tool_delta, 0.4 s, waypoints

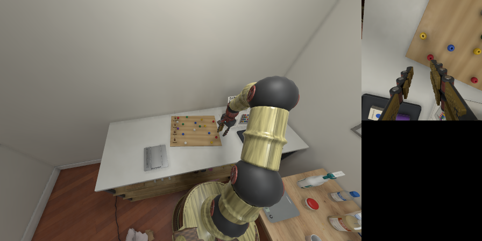R 328 794 532, 0 100 0, -48 0 88, 36. Base. Head -11 50. Camera 1749, 0 77 63, 100 0 0

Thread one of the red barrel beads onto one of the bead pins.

R500530571499499556500
